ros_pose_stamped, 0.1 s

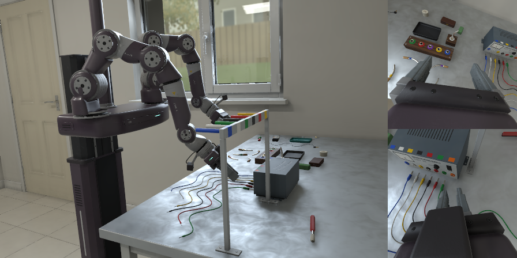R 503 20 870, 63 31 -71, 45 -89 1, 22. L 354 397 960, 79 8 -61, 13 -99 3, 94. Base. Camera 957 -1003 1243, -50 85 -18, 86 50 -6
right_pose: {position: {x: 0.5034, y: 0.0200, z: 0.8699}, orientation: {x: -0.899, y: -0.219, z: -0.369, w: 0.082}}
right_gripper: {position: 0.0223}
left_pose: {position: {x: 0.3542, y: 0.3968, z: 0.9602}, orientation: {x: -0.895, y: -0.065, z: -0.442, w: 0.013}}
left_gripper: {position: 0.0940}
base: {forward: 0.0000, left: 0.0000, turn_left: 0.000}

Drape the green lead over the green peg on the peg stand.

right_pose: {position: {x: 0.5034, y: 0.0015, z: 0.8709}, orientation: {x: -0.880, y: -0.292, z: -0.357, w: 0.113}}
left_pose: {position: {x: 0.3539, y: 0.3968, z: 0.9602}, orientation: {x: -0.895, y: -0.066, z: -0.442, w: 0.014}}
base: {forward: -0.0002, left: -0.0001, turn_left: 0.000}
